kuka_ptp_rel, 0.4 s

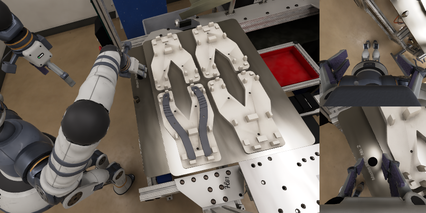R joints 161 24 38 99 -56 -44 -150, 511 -128 21, 43 15 -89, 34 -94 0, 49. L joints 160 5 88 76 -38 -104 77, 280 -28 192, 0 0 -100, 0 -100 0, 120. Torso joints 407. Camera 207 -554 603, 31 36 -88, 55 -82 -15

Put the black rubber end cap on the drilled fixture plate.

R: PTP_REL {A1 -2.96, A2 1.12, A3 1.13, A4 1.31, A5 -4.99, A6 0.93, A7 3.55}
L: PTP_REL {A1 -0.33, A2 0.06, A3 -0.14, A4 0.19, A5 -0.06, A6 0.21, A7 -0.04}
SET_torso({t1 1.1})
